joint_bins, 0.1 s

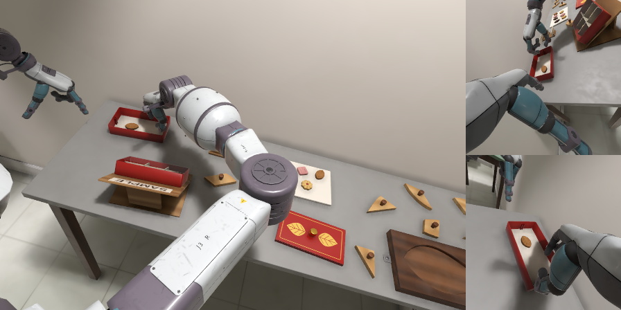R joints 128 13 -98 81 92 -44 2, 798 233 58, 2 3 -100, 40 92 4, 21, tips 24 30 133, 25 87 136, 9 54 93. L joints 56 91 -21 109 104 -58 -25, 624 499 83, -5 4 -100, -76 64 7, 106, tips 69 40 133, 33 -129 154, 8 -44 91. Torso joints 288. Base. Camera 192 -356 802, 64 27 -72, 52 -84 14

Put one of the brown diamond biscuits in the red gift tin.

128 136 128 131 128 129 127 44 128 128 128 128 128 128 128 128 128 128 127 128 128 127 127 128 227 128 128 128 128 128 128 128 128 128 128 128 128 128
